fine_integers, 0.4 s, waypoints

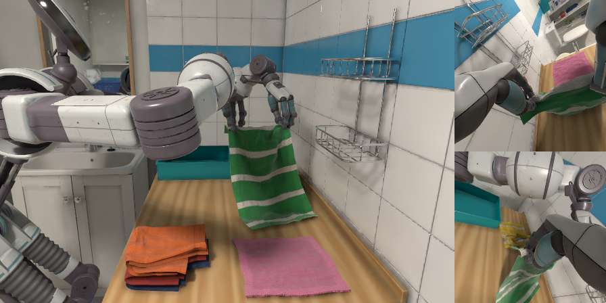R 701 -14 328, 17 6 -98, 64 75 16, 1, tips 21 42 154, 33 62 155, 6 66 155. L 880 -33 329, 13 -11 -99, -26 96 -14, 3, tips 21 -46 154, 29 -72 153, 6 -66 156. Base. Camera 414 -1132 543, 22 94 -26, 97 -22 1
70080,-1442,32833,10455,28086,1796,133,2093,4230,15383,3298,6228,15489,626,6578,15549,87985,-3256,32898,-4102,29965,-1905,260,2108,-4609,15353,2930,-7176,15301,636,-6642,15571,0,0,0

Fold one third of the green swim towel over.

66917,-749,39272,10586,28427,1594,0,2470,7222,14229,2829,4365,14626,685,5530,14977,84792,-2537,39224,-4069,29946,-1962,0,2447,-7331,14288,2891,-6043,14936,685,-5458,14991,-81,-37,-4
